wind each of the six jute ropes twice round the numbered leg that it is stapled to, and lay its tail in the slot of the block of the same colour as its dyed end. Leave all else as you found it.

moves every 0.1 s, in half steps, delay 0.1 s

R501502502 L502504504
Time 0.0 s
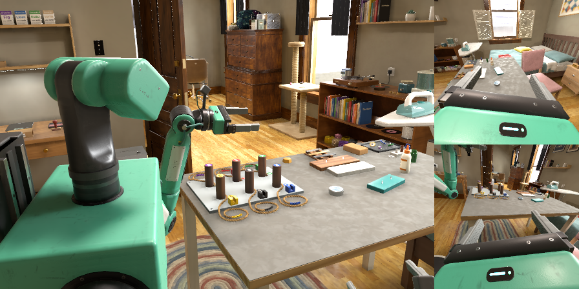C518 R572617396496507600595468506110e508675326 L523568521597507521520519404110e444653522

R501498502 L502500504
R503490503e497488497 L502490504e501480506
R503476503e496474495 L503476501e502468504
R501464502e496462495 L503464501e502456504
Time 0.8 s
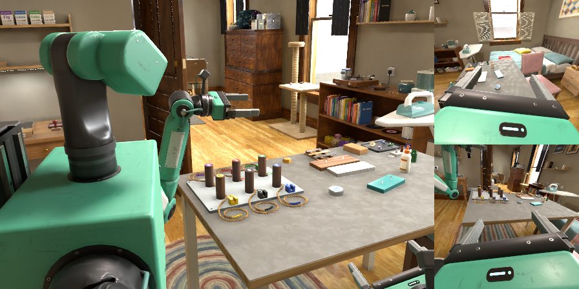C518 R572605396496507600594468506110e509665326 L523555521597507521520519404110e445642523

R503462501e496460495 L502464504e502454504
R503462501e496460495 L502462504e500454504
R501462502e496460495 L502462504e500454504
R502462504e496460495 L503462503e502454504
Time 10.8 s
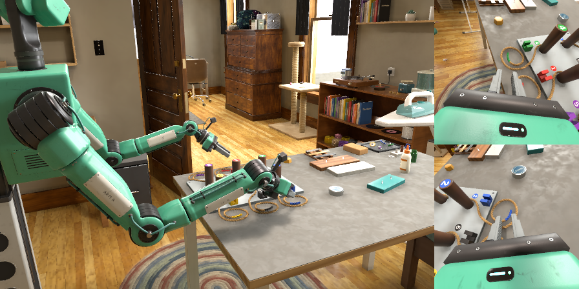C518 R559643540560560553566500425023e443633479 L509638640580560493491500400022e378629628

R548536551499514498500e509468570
R537534541500508500500
R529530527500504500500
R522524516
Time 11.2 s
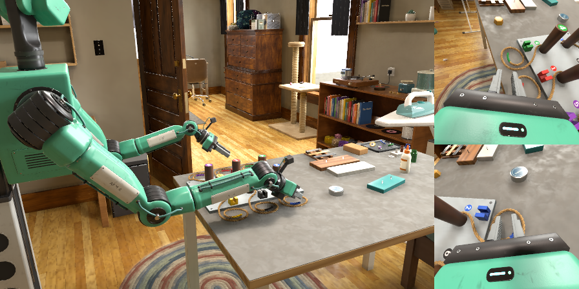C518 R568650549564560548560500420023e447626494 L509638640580560493491500400022e378628628

R517520510
R514512496
R514508483
R514504481
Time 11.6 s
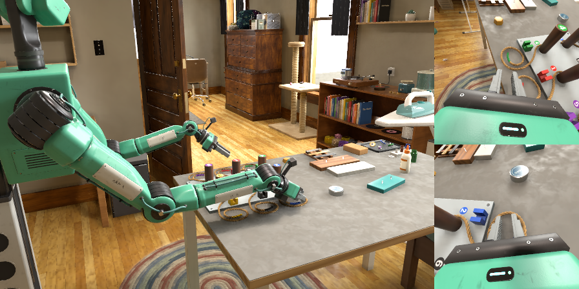C518 R571652550564560548560500420023e450623495 L509638640580560493491500400022e377628628

R510504483
R497504484
R483506481
R471508482
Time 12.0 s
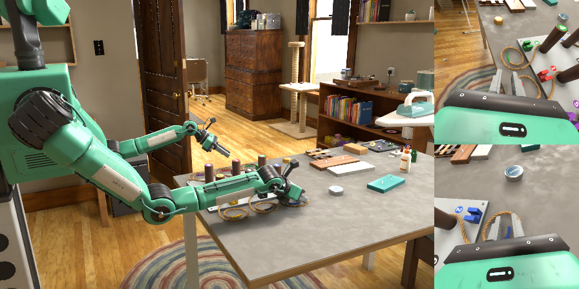C518 R571652546564560548560500420023e450624493 L509638640580560493491500400022e377628628

R467508484
R478508490
hold
hold
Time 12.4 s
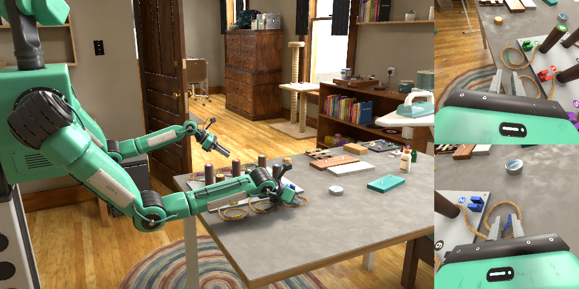C518 R565653543565560548560500420023e443629491 L509638640580560493491500400022e377628628

R503506501500500500478
hold
hold
hold
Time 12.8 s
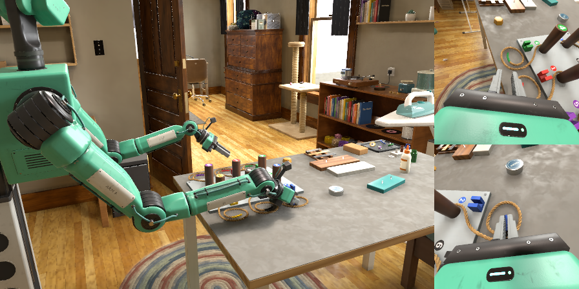C518 R565653544565559548560500420006e443629491 L509638640580560493491500400022e378628628

R504500498
R504474500500496500500e501502493
R503442501499492498500e507500491
R501412502500484496500e514496487
R497398503500476491500e523492482
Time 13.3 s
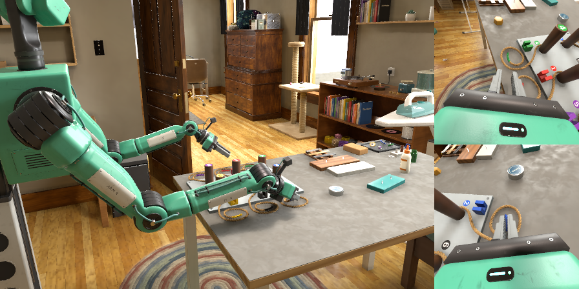C518 R565646544564559549562499421006e444629491 L509638640580560493491500400022e378628628

R494392507500472489500e528488479
R491390508500470491500
R485390511500470491500
R480390513500470491500
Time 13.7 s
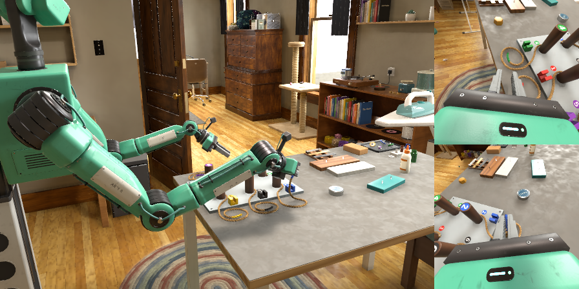C518 R563623545557555561575494434006e451625487 L509638640580560493491500400022e378628628

R476394515500470491500
R472394516500470489500e534472494
R467396519500472489500e533472495
R461396521500472491500
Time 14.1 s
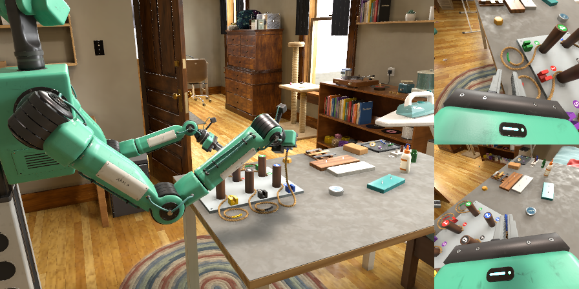C518 R558599549547551572587488452006e458619486 L509638640580560493491500400022e378628628

R458400523500470491500
R456406524500470491500
R459418522500476491500
R465436520499480494500
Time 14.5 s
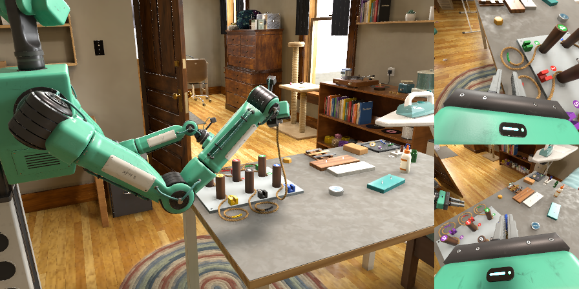C518 R548576554534548581594481472006e465612488 L509638640580560493491500400022e377628628

R481466511
R497490503500496500500
hold
hold
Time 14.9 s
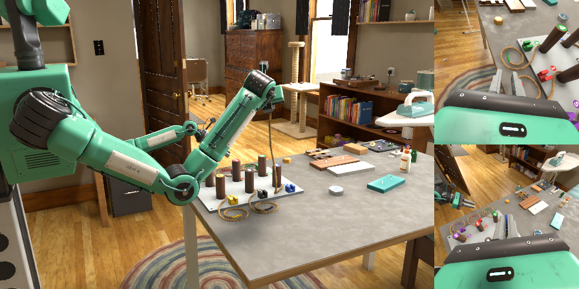C518 R543567556528548583596478480006e468607490 L509638640580560493491500400022e377628628

R504504498
hold
hold
R505504496
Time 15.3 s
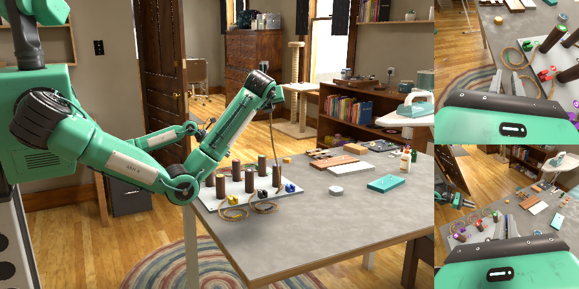C518 R543567556528548583596478481006e468607490 L509638640580560493491500400022e377628628

hold
R504504498
hold
hold
